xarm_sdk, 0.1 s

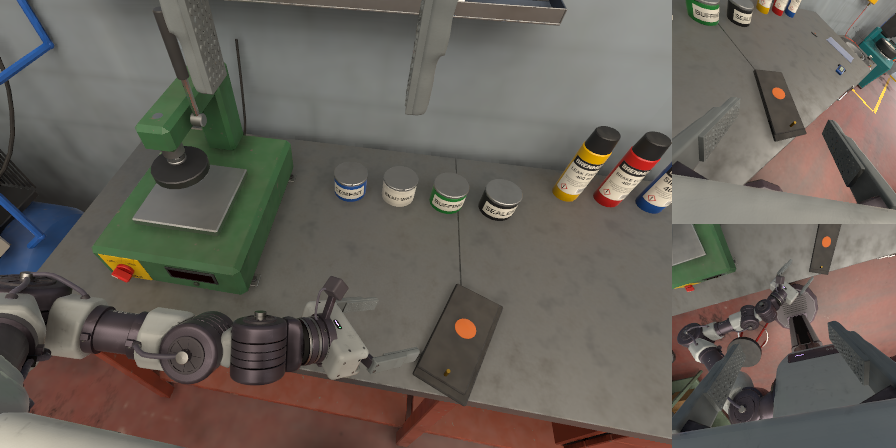R 303 62 1507, 0 0 -100, 0 -100 0, 104. L 371 -29 1038, 45 -75 -48, -76 -61 23, 104. Camera 128 16 1606, 61 11 -79, 18 -98 0
right.set_servo_cartesian([303.3, 62.0, 1506.6, 179.8, 0.1, 0.0])
right.set_gripper_position(850)
left.set_servo_cartesian([371.3, -28.7, 1037.7, 154.2, -57.7, -29.0])
left.set_gripper_position(850)

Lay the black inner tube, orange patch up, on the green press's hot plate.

right.set_servo_cartesian([302.9, 61.4, 1506.6, 179.9, 0.0, 0.0])
left.set_servo_cartesian([374.6, -79.4, 1001.2, 165.2, -48.4, -28.3])
